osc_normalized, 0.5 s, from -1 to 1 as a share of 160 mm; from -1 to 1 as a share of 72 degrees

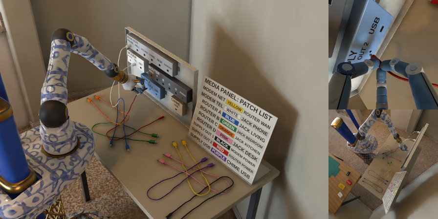R 665 88 888, 65 -17 -74, -71 20 -67, 5, tips 0 -16 146, 7 0 141, -8 1 142. Base. Camera -569 -1078 2030, 62 50 -60, 63 -78 0

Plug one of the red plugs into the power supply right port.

[0.054, 0.016, -0.143, 0.000, 0.000, 0.000, 0.94, 0.000, 0.000, 0.000, 0.000, 0.000, 0.000, 0.000, 0.000, 0.000, 0.000, 0.000, 0.000]
